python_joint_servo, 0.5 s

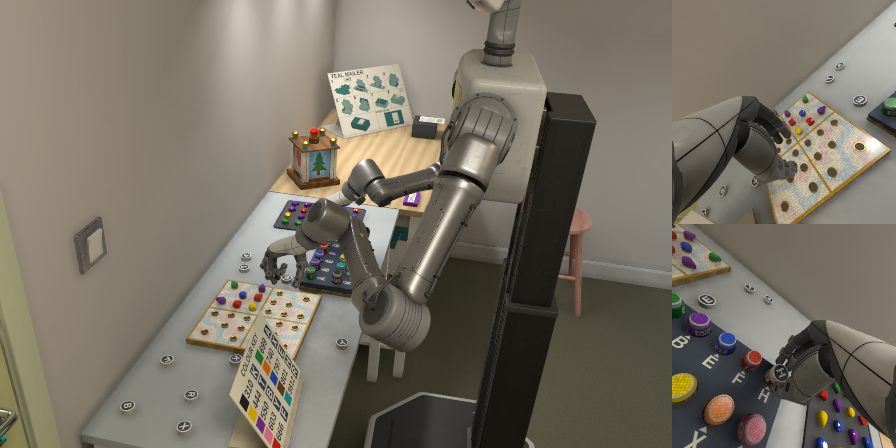R joints -4 35 -40 119 -5 -67 53, 455 -235 63, 0 0 -100, 100 0 0, 25, tips 15 29 134, 26 71 135, 7 70 135, -11 47 60. L joints 17 43 -57 127 4 -76 62, 485 157 141, 1 -1 -100, -98 18 -1, 37, tips 14 -24 134, 26 -78 135, 7 -78 135, -11 -44 71. Torso joints 877. Base. Camera 159 1407 990, 14 -87 -47, -98 -19 4
right.servo_j([-0.066, 0.616, -0.707, 2.068, -0.089, -1.161, 0.917])
right.gripper.move(0.025)
right.move_thumb(0.015, 0.029, 0.134)
right.move_index(0.026, 0.071, 0.135)
right.move_middle(0.007, 0.070, 0.135)
right.move_ring(-0.011, 0.047, 0.060)
left.servo_j([0.289, 0.754, -0.995, 2.213, 0.069, -1.322, 1.082])
left.gripper.move(0.037)
left.move_thumb(0.014, -0.024, 0.134)
left.move_index(0.026, -0.078, 0.135)
left.move_middle(0.007, -0.078, 0.135)
left.move_ring(-0.011, -0.044, 0.071)
torso.move(0.877)
base.move(0.000, 0.000, 0.000)

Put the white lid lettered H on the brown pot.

right.servo_j([-0.067, 0.614, -0.707, 2.064, -0.090, -1.157, 0.917])
right.gripper.move(0.038)
right.move_thumb(0.014, 0.022, 0.134)
right.move_index(0.026, 0.079, 0.135)
right.move_middle(0.007, 0.079, 0.135)
right.move_ring(-0.011, 0.046, 0.063)
